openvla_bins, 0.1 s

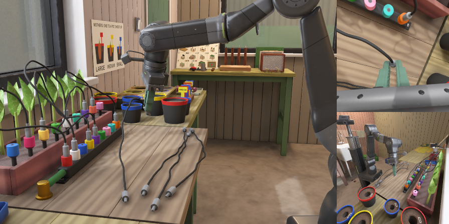R -64 -19 1031, -18 89 43, -24 -46 85, 11. Base. Camera 314, 0 -98 -22

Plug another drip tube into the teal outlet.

120 126 125 118 137 147 0 128 128 128
